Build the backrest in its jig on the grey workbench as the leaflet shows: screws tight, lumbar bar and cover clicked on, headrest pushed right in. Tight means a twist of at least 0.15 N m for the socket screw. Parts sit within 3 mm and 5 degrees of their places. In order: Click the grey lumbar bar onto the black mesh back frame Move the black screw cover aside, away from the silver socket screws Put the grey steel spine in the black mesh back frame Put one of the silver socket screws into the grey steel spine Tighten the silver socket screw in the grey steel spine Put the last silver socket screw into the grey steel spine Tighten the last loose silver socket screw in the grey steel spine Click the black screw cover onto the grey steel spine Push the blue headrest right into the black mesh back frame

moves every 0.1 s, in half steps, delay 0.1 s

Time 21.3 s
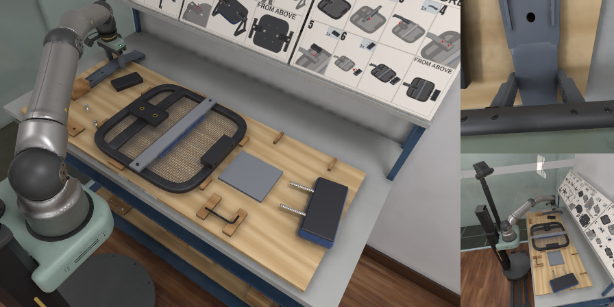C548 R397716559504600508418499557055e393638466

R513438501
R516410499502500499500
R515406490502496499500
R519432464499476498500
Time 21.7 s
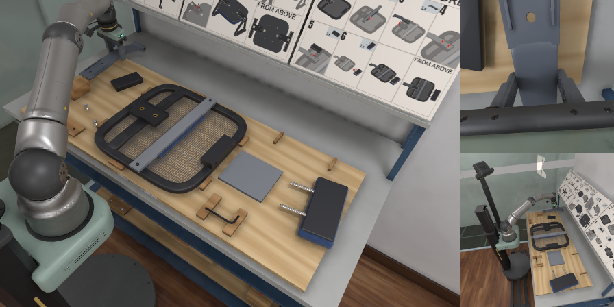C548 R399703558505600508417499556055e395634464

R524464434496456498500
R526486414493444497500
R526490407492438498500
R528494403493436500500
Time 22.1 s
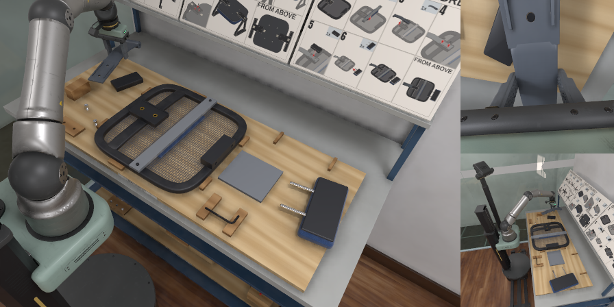C548 R404697543504600507403502523055e397613455

R529494405494436499500
R529494405494436499500
R528494406493436500500
R529494405493436500500
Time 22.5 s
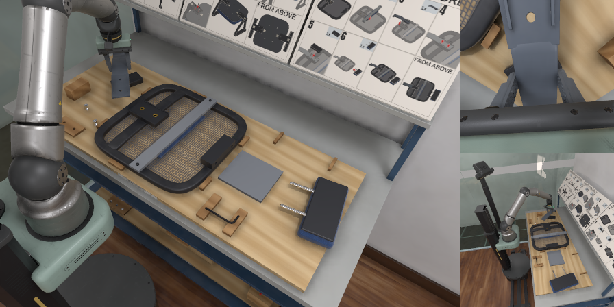C548 R410697522501600504404502472055e404596442

R529494408496434500500
R529494408496436500500
R530498409496438500500
R521514432497454502500
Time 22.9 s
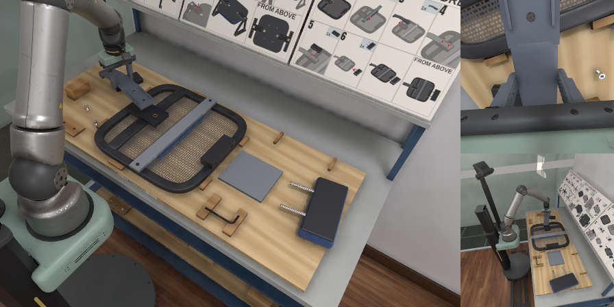C548 R416697502500600501430500429055e411586430

R512534459498474501500
R504538483500488500500
R501528494
R502514499
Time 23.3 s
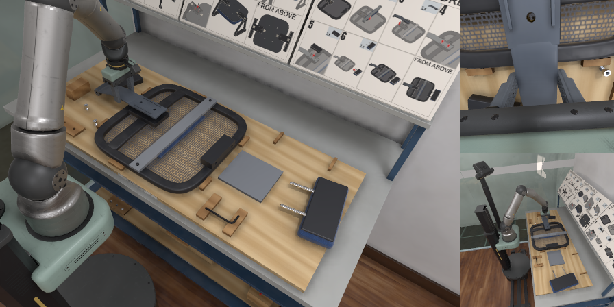C548 R419704494499600500445499416055e415584427

hold
hold
hold
R499502503498500497500
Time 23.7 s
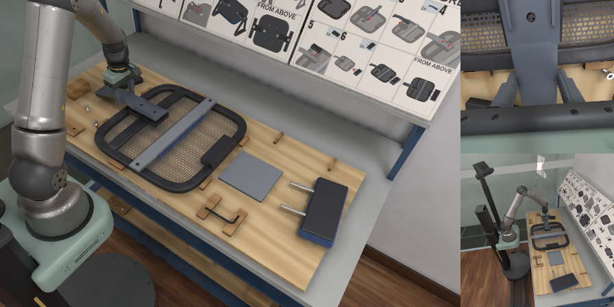C548 R419706494499600500445499417055e415585428

R501510502
R498512501499500498500
R501508497
hold
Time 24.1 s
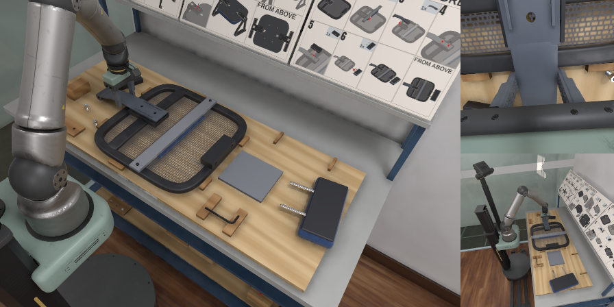C548 R419708494501600499445500417055e415586430

hold
R501498497498502501500
R501494497499502503500
R502492499
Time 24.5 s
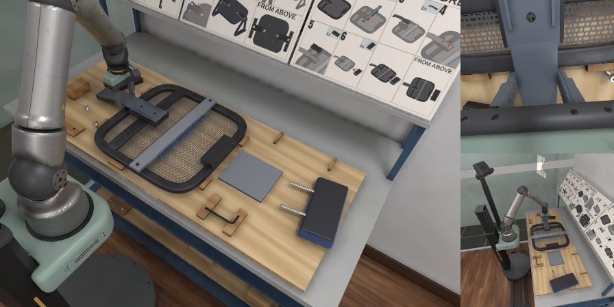C548 R419708494500600499444499417055e415586430

hold
R498498501
R498502501
hold
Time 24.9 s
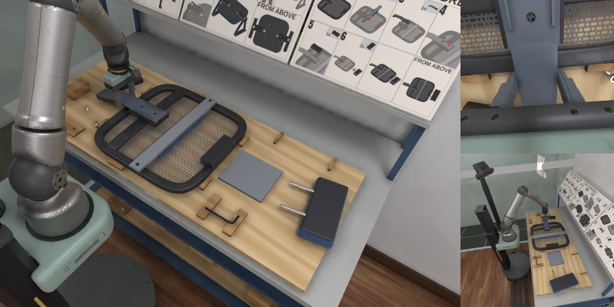C548 R419709494500600499444499417055e415586430

hold
R502502499499500498519
hold
hold
hold
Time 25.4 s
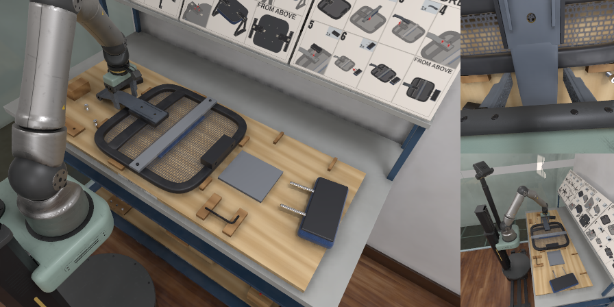C548 R419709494500600499444499417074e415586430

hold
R500500500
R500494500
R497474499500498500500
R494450499501492502500
R480428499501472502500
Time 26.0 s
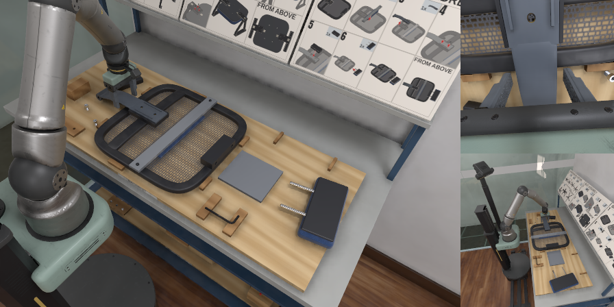C548 R419707494500600499445499417074e415585429

R462416496500452500460
R439432494500442500460e476474463
R421458492500440500460
R406486491498438501487
